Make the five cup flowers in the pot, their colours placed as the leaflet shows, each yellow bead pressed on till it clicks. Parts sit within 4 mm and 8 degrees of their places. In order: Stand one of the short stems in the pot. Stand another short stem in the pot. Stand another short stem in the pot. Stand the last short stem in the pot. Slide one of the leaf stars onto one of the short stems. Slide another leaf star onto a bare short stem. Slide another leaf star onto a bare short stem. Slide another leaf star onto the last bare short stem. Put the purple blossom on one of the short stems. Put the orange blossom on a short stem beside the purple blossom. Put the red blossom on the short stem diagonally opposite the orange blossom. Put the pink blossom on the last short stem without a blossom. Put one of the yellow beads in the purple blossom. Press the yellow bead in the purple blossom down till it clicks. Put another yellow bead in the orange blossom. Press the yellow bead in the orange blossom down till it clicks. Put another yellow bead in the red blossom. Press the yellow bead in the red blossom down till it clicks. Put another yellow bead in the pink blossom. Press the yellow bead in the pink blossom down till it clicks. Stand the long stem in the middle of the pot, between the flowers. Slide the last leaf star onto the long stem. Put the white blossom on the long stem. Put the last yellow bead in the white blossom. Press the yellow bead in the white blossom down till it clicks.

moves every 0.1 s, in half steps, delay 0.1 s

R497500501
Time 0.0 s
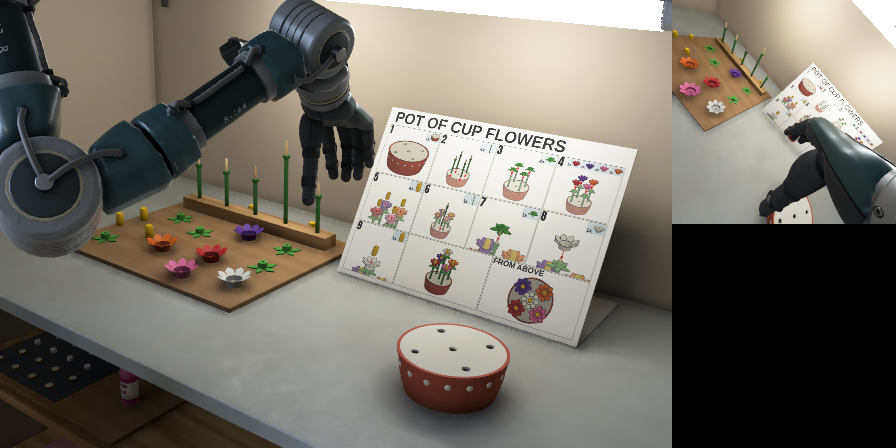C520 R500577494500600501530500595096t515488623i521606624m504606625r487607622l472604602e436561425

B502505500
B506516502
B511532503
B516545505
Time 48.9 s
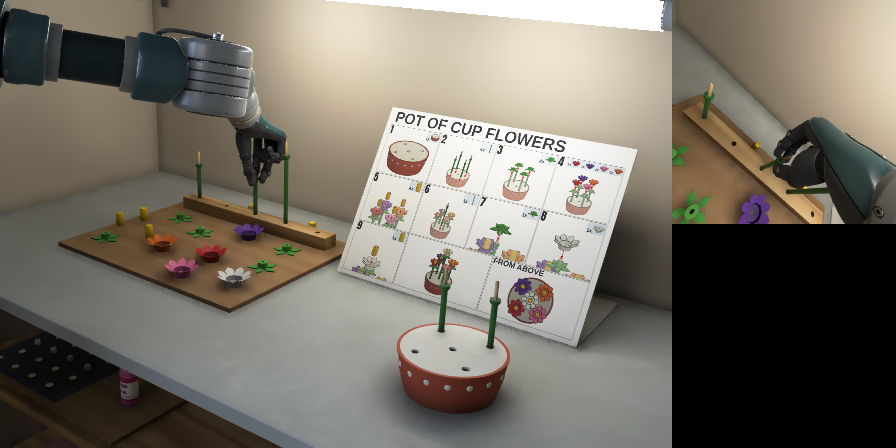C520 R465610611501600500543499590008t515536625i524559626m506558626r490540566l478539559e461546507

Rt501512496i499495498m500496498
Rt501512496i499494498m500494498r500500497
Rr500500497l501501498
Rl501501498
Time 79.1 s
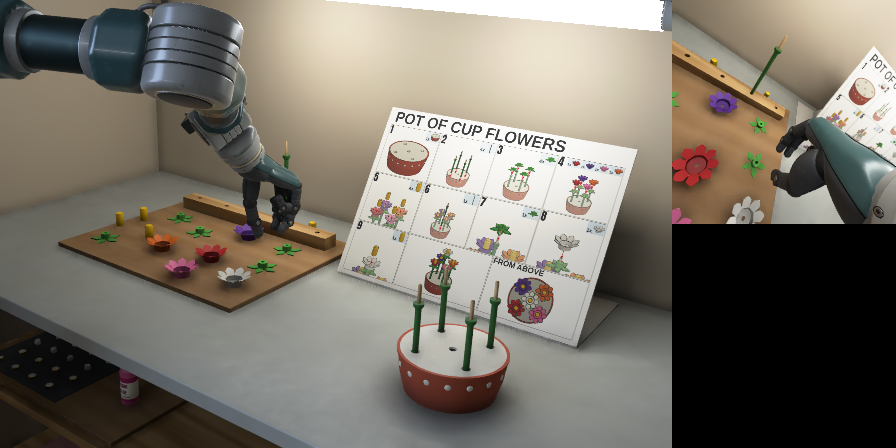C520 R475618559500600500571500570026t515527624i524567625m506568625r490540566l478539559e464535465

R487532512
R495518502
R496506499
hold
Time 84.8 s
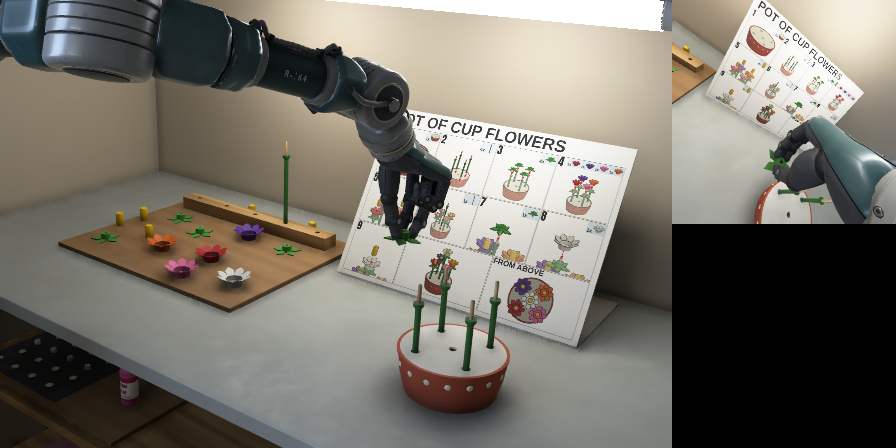C520 R531592497500600500566500575008t515534624i523556625m506559625r490543556l478542551e449523433

R549488443
R534502461
R518510481
R505512491
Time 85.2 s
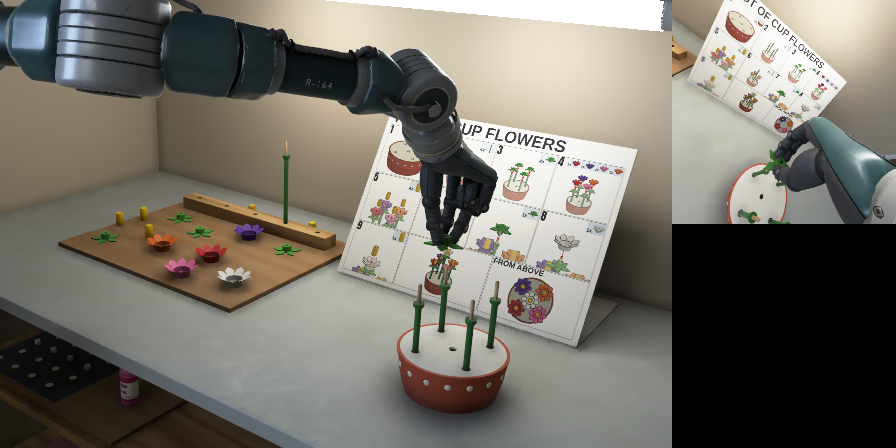C520 R540590487500600500566500575008t515534624i523556625m506559625r490543556l478542551e451527435

hold
hold
hold
hold
hold
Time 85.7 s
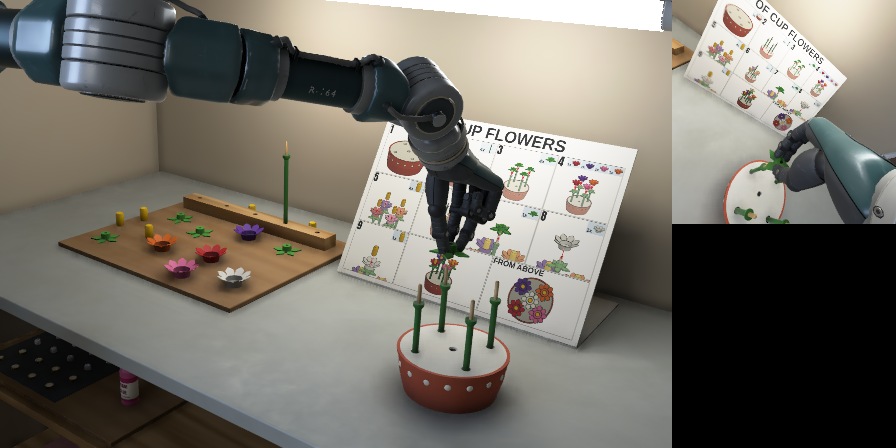C520 R541591486500600499566500575008t515534624i523556625m506559625r490543556l478542551e451527436

R497500503
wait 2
Rt499508498i500497499
hold
R495500502
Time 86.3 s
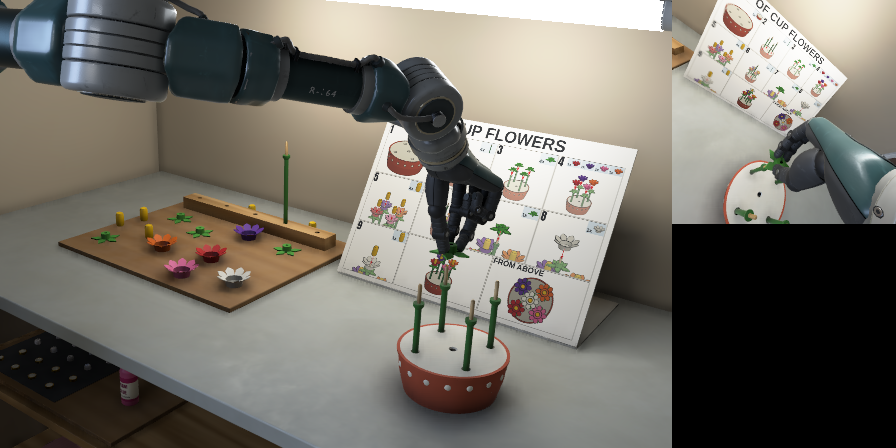C520 R541592486500600499566500575008t515534624i523556625m506559625r490543556l478542551e451527436

R495502502
R495506502
R495508502
R495508502
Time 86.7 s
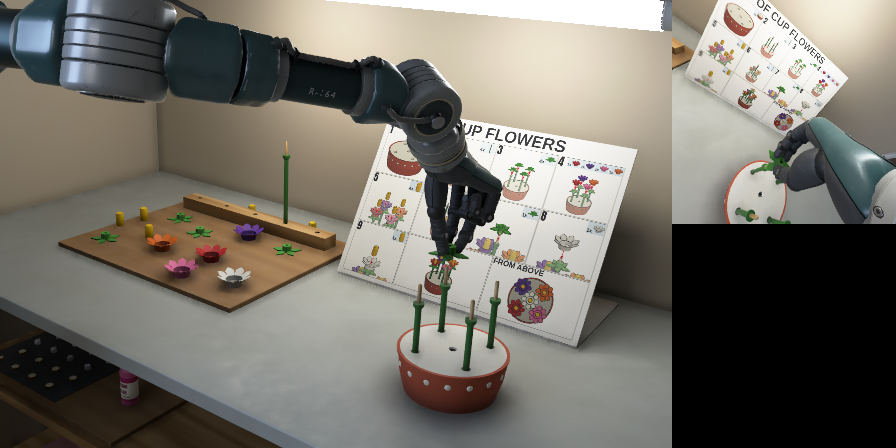C520 R540593486500600499566500575008t515534624i524556625m506559626r490543556l478542551e451527436

R495508502
R495510502
R495510502
R497508501
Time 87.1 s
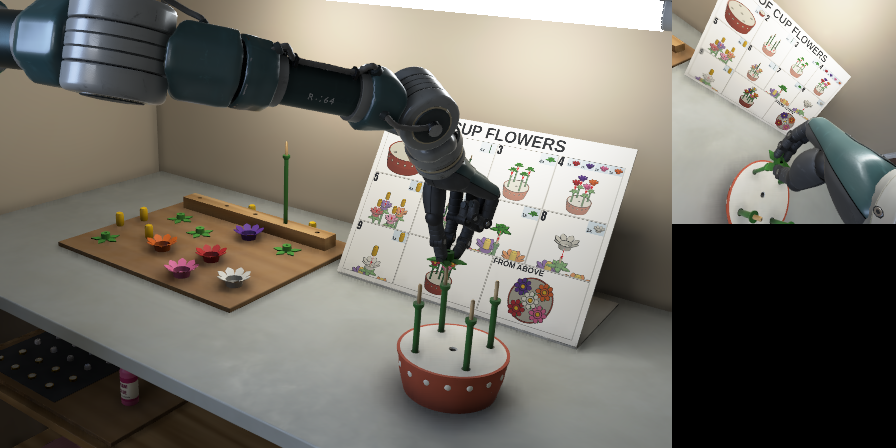C520 R540595487500600499566500575008t515534624i524556625m506559626r490543556l478542551e451528436

R497508501
R497510501
R496510500
R496510500
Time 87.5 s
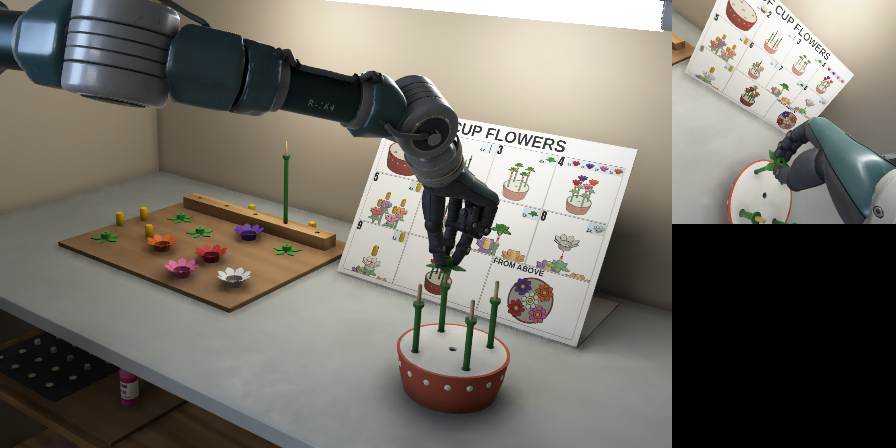C520 R540597487500600499566500575008t515535624i524556625m506559626r490543556l478542551e452528436

R496508500
R497508501
R497510501t501508498m499494498
R497510501
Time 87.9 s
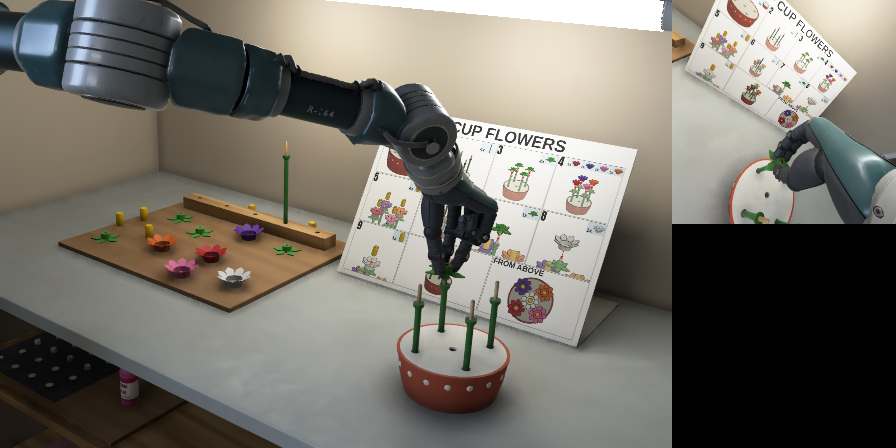C520 R540599487500600499566500575008t515535624i524556625m506559626r490543556l478542551e452529437

R496510500
R496508500
R496508500
R497508501t500506498m500496498
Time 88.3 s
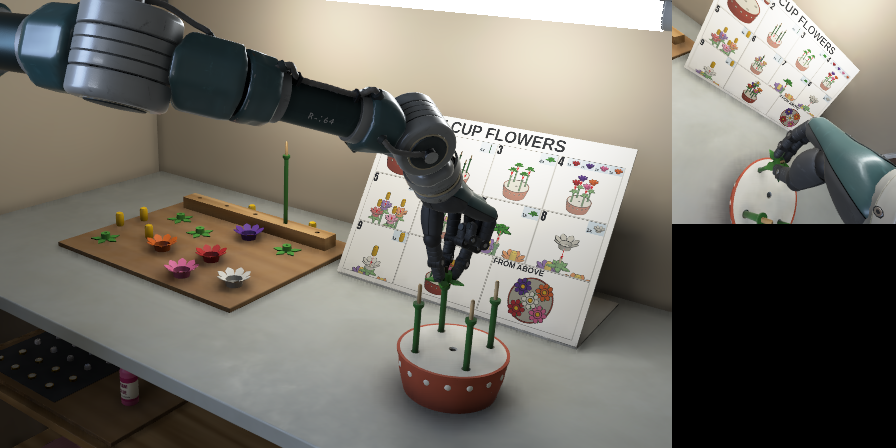C520 R540602487500600499566500575008t515535625i524556625m506558626r490543556l478542551e452530437

Rt500502500i500499500m500499500
Rt500499500i500501500m500501500
Rt500499500i500502500m500502500
Rt500498500i500503500m500502500
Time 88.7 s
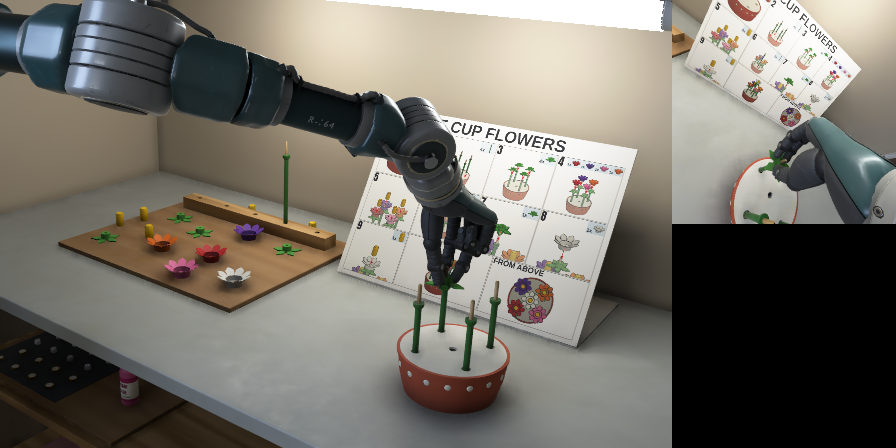C520 R540603487500600499566500575009t515533625i524556625m506559626r490543556l478542551e453530437

Rt500498500i500503500m500503500
Rt500494500i500506500m500506500r500499501l500499501
Rt500492499i500508500m500509500r500497503
Rm501509499r500498506l501498505
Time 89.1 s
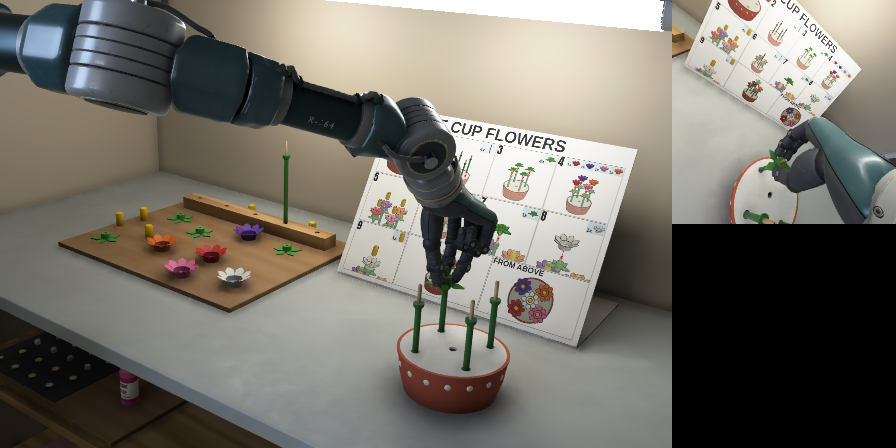C520 R540603487500600499566500575015t515531625i524560625m506562625r490543556l478542551e453530437

Rt500498500m501503500r500499504l501499503
Rr500500503l501499506
Rr500500502
Rm500499500r500500502l501499504
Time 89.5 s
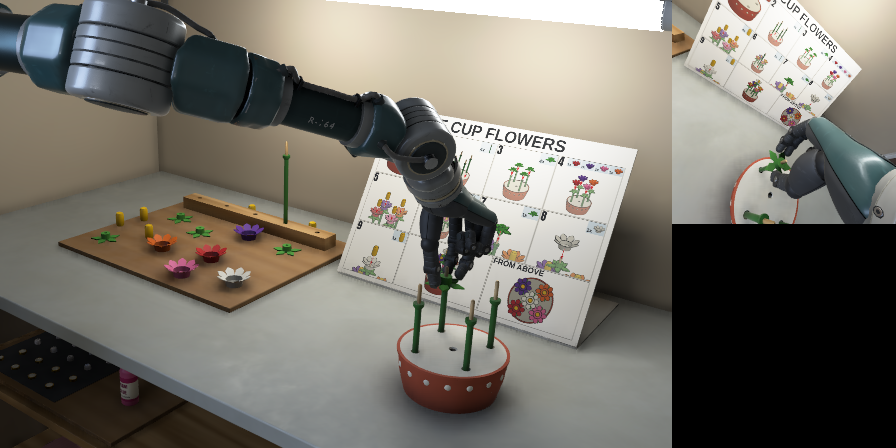C520 R540603487500600499566500575027t515526625i524567625m507568625r490540562l478539556e453530437

R496498500r500500502l500500502
Rr500500502
Rr500500502l500500501
R497492501r500500502
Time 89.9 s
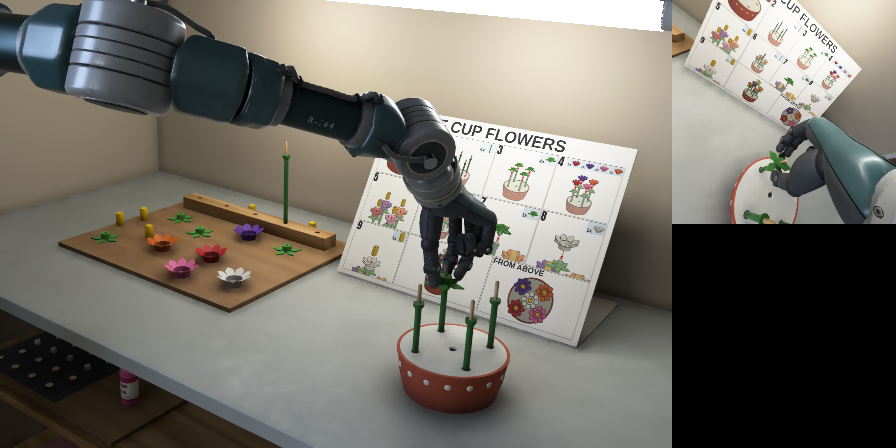C520 R540603487500600499566500575027t515526625i524567625m507568625r490540564l478539559e452530437

R497486501
R496478500
R492474504
R486470516500502500500
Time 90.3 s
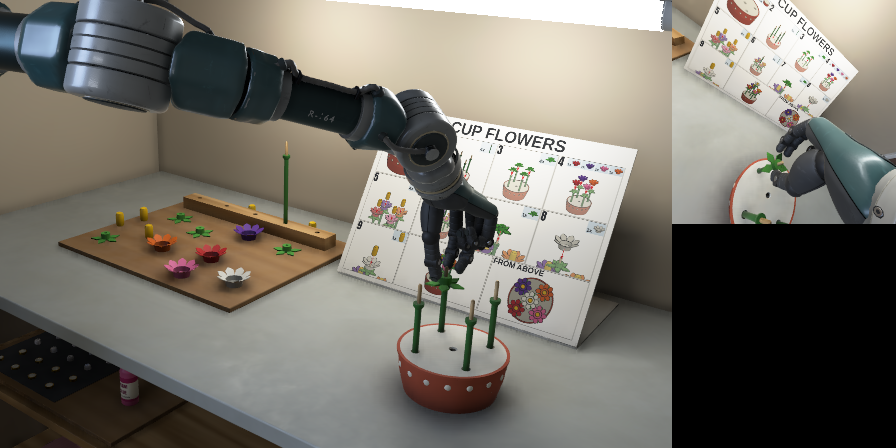C520 R540599487500600499566500575027t515526625i524567625m507568625r490540566l478539560e452529436

R477470534500504500500
R461482560500510500500
R447498581500516500500
R441512591500520500500
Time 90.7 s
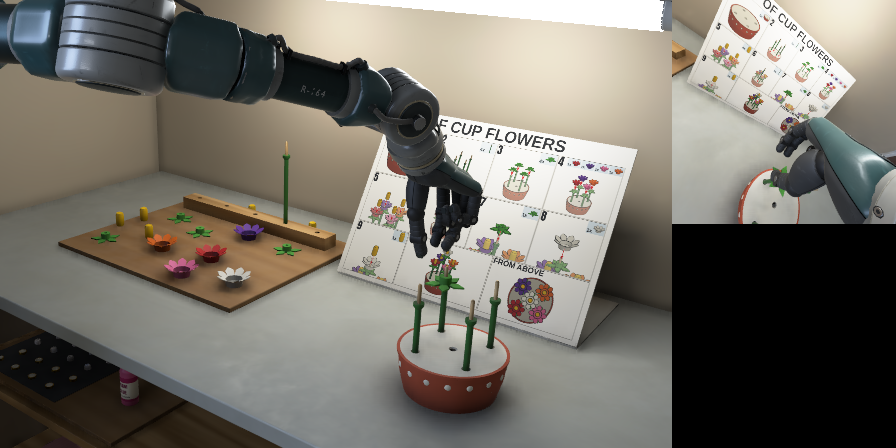C520 R534595496500600500569500572027t515526625i524567625m507568625r490540566l478539560e451525435

R442518594500522500500
R442522594500526500500e519488535
R440522593500528500500e523508536
R441522591500528500500
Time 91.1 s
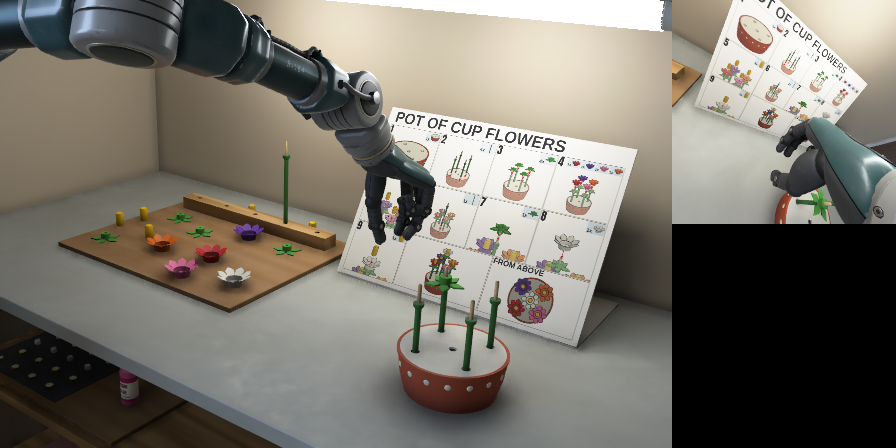C520 R521600517500600499582501558027t515526625i524567625m507568625r490540566l478539560e454519442

R443522592503528499500
R443524590501530498500
R443522592501530498500
R441522591500530500500
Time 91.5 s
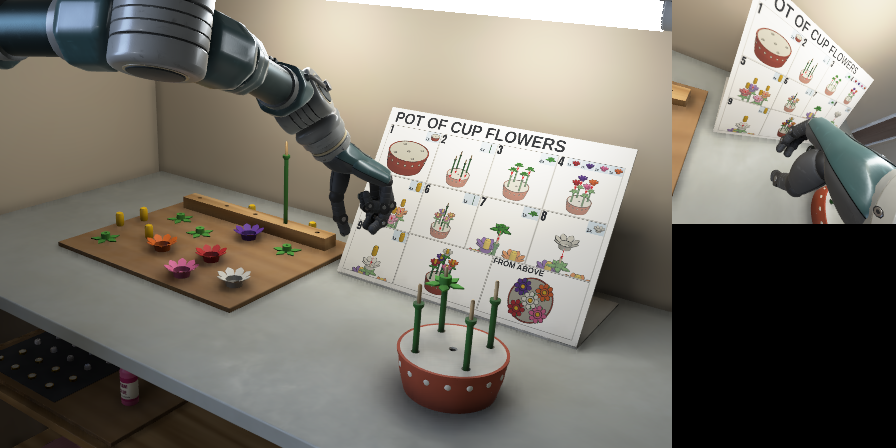C520 R509605536500600499592500540027t515526625i524567625m507568625r490540566l478539560e460526452

R441522589500530500500
R441522589500530500500
R441522589500528500500
R441524589500524500500
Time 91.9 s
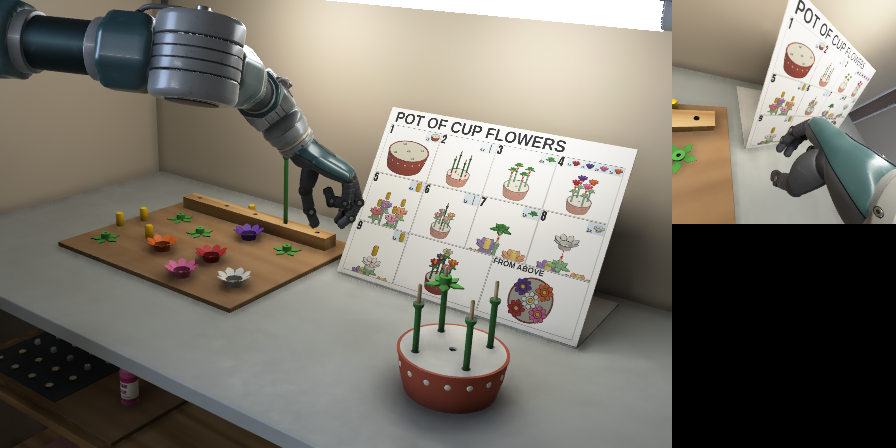C520 R499609553500600500598500522027t515526625i524567625m507568625r490540566l478539560e464534465

R442526587500522500500
R445528586500520500500
R447530581500518500500
R454534566500514500500
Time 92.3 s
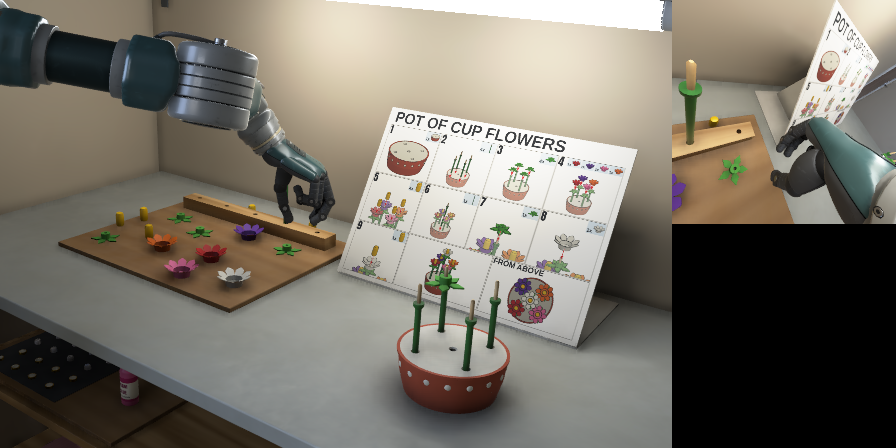C520 R488615571500600500600501507027t515526625i524567625m507568625r490540566l478539560e465545485

R466534547501508498500
R480530527501504498500e491516537
R490522511
hold
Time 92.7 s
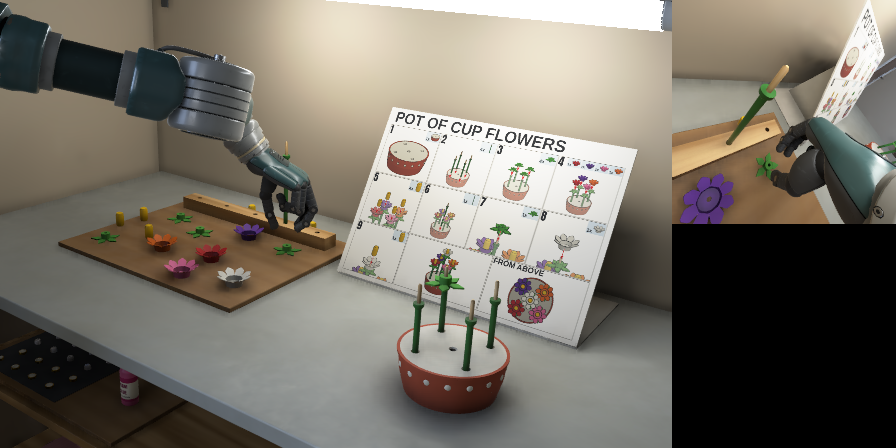C520 R482622581500600500600500501027t515526625i524567625m507568625r490540566l478539560e462551499

hold
hold
R498500499
hold
R498504499
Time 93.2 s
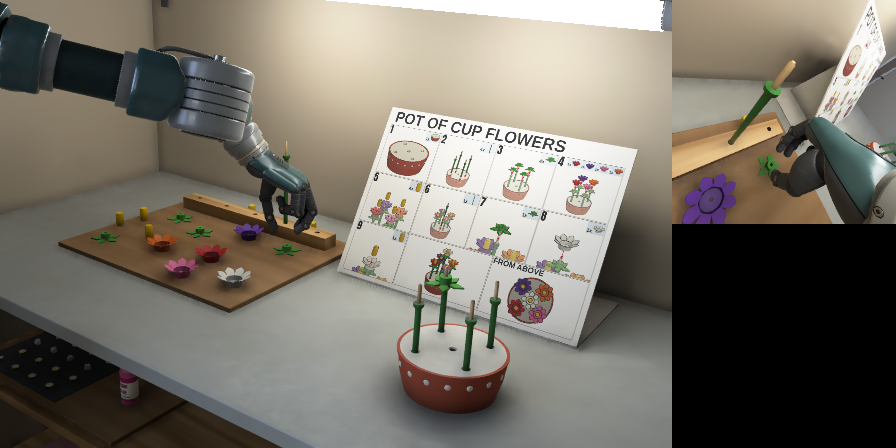C520 R482623581500600500600500501027t515526625i524567625m507568625r490540566l478539560e462552499

R499514497
R499526497
R499534497
R499530497
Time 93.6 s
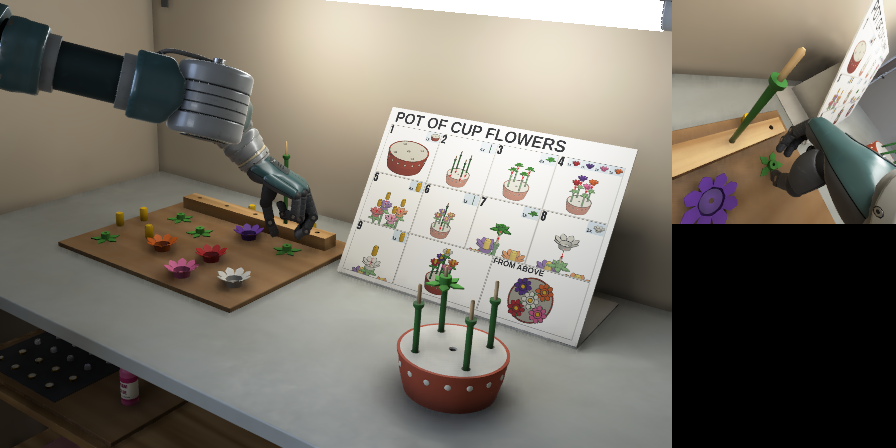C520 R482626581500600500600500501027t515526625i524567625m507568625r490540566l478539560e461553500

R499522497
R498510499
hold
hold
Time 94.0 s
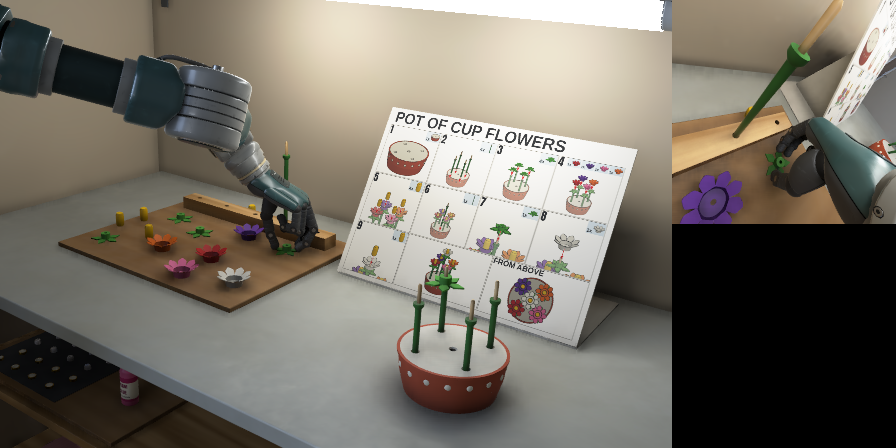C520 R482631581500600500600500501027t515526625i524567625m507568625r490540566l478539560e461555501

Rt500504500i500498500m500497500
Rt500506500i500496500m500495500
Rt500506500m500495500
Rt500505500i500496500m500495500
Rt500505500i500496500m500495500
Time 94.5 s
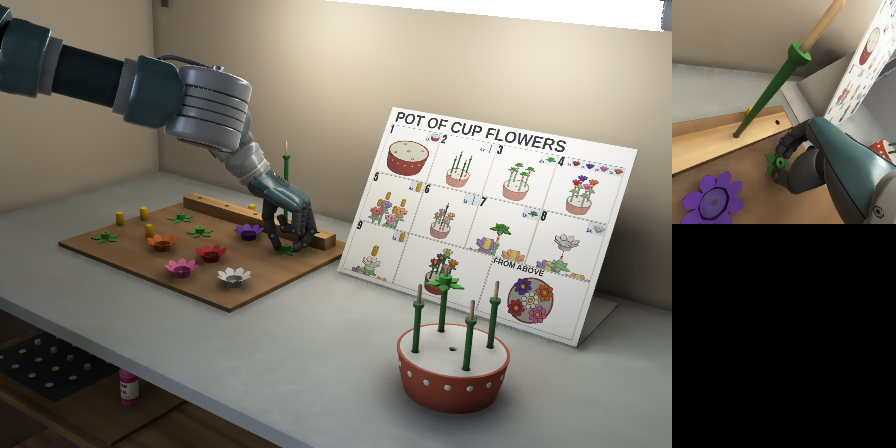C520 R482631581500600500600500501017t515531625i524563625m507563625r490540566l478539560e461555501

Rt500505500i500496500m500495500
Rt500500499i500496500m500500499
Rt500500499i500496500m500500499
Ri500495500
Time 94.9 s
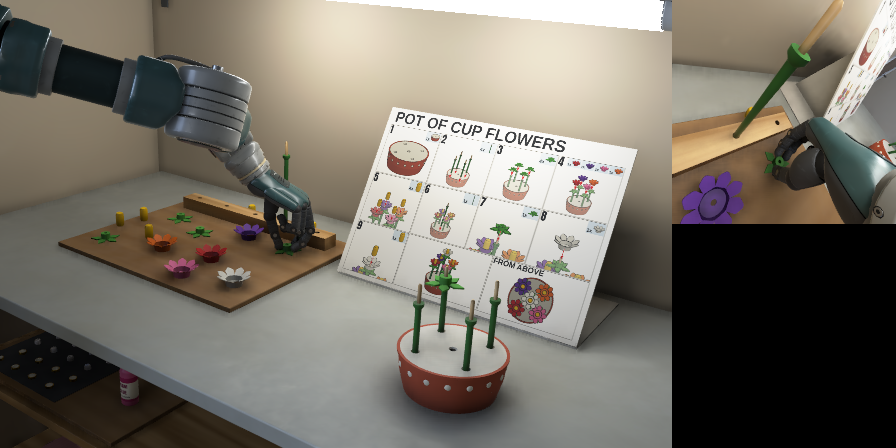C520 R482631581500600500600500501012t515533625i524559625m507561625r490540566l478539560e461555501

Ri500495500
Ri500495500
Rt500505499i499499500m500499500l501500499
Rt501510498i499499499m499497499r500500497l501500497
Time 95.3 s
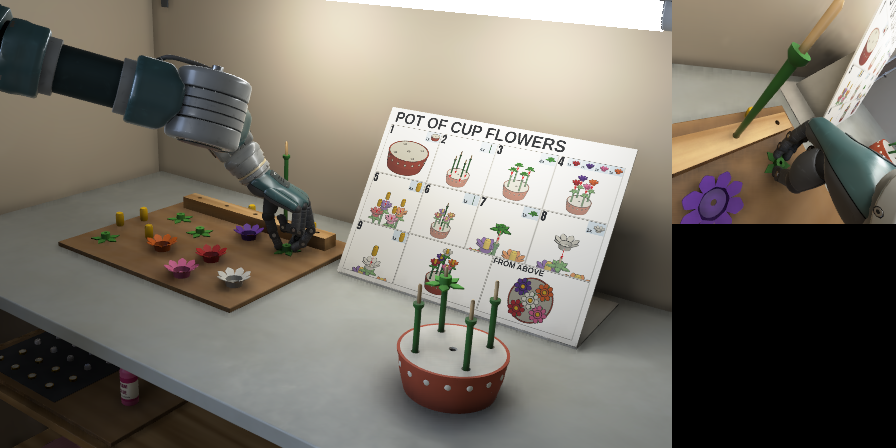C520 R482631581500600500600500501011t515532624i524554626m507561625r490540566l478539560e461555501

Rt501511497i499499498m499496498
Ri499496498m500496499r500500497
Ri499494498m500496499r500500497l501500497
Rt501506498
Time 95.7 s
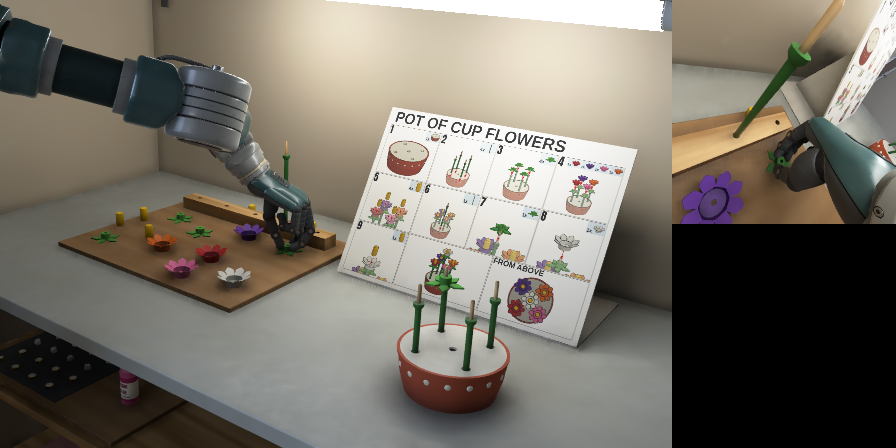C520 R482631581500600500600500501008t515536624i524556625m506560625r490540563l479539557e461555501

Rt501504499i499495499m500498499r500500497
Ri499496499r500501497l500501498
Rr500501498
Rt501506499
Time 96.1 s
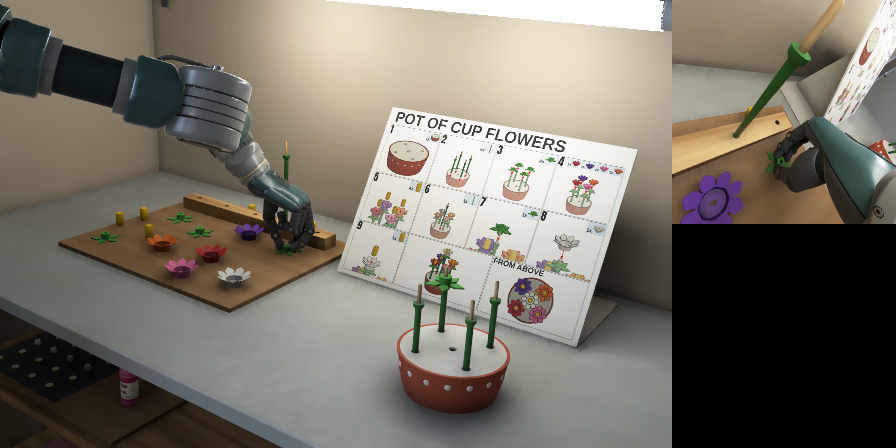C520 R482631581500600500600500501008t515535624i524555626m506559625r490540560l479539554e461555501

R497500497r499502499l500501499
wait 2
R499500497t501507498i499496498m500497499
Ri498495498r500500499
Rt502508497r500501498l500501499
R499492497
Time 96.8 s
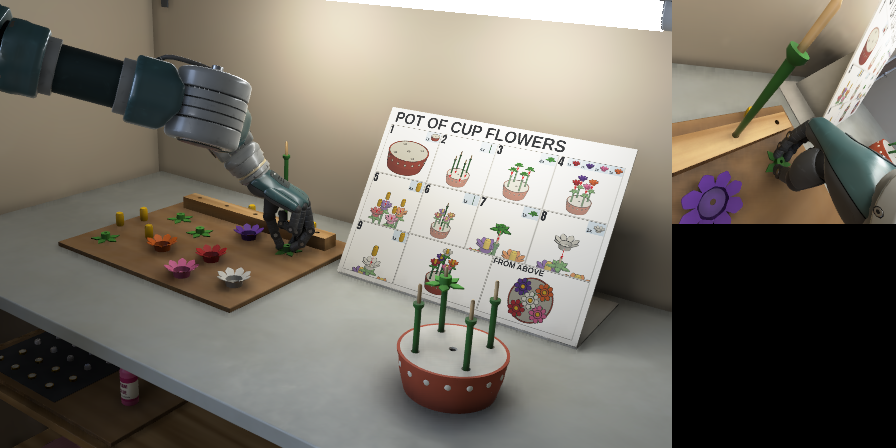C520 R482631580500600500600500501008t515535624i524555625m506559625r490542558l479541553e461555501

R500480496l500501499
R509462482500498500500
R524448458500496500500
R541444434500494500500
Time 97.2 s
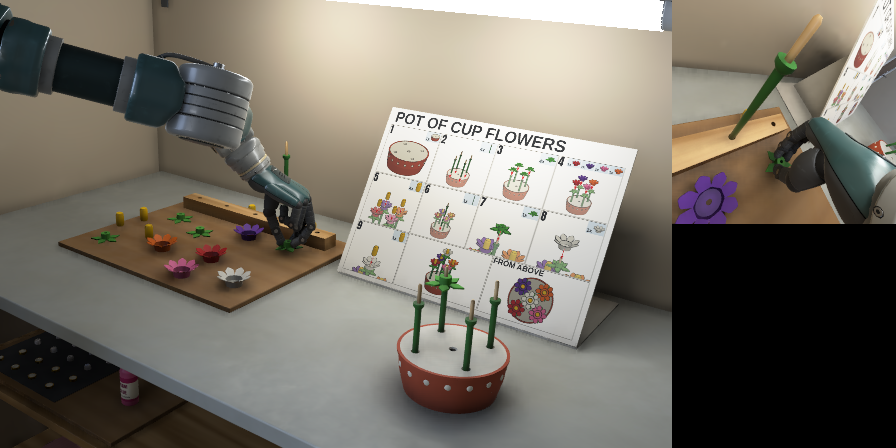C520 R484626578500600499600500502008t515535624i523556626m506559625r490543556l478542551e463551495

R553450421500492500500
R557458416500488500500
R557462415500486500500
R556464412500486500500
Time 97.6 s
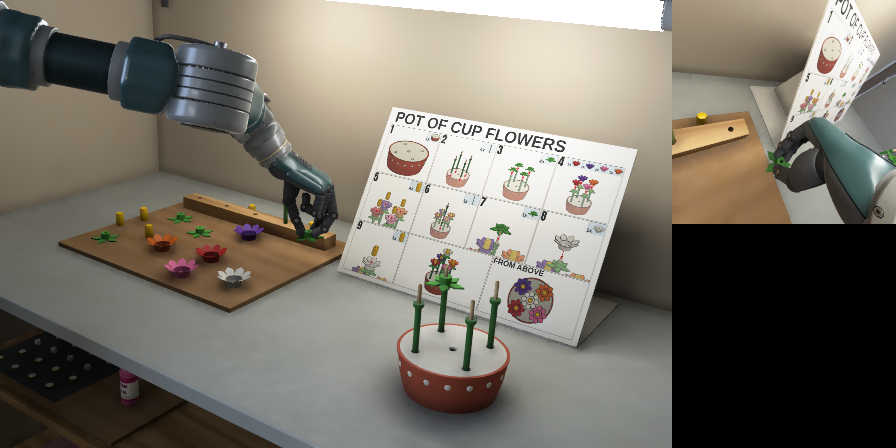C520 R495617562500600500600500509008t515535624i523556626m506559625r490543556l478542551e465542477

R556466412500486500500
R558466413500484500500
R558466413500484500500t501507498i499494498l500500499
R558466413500482500500
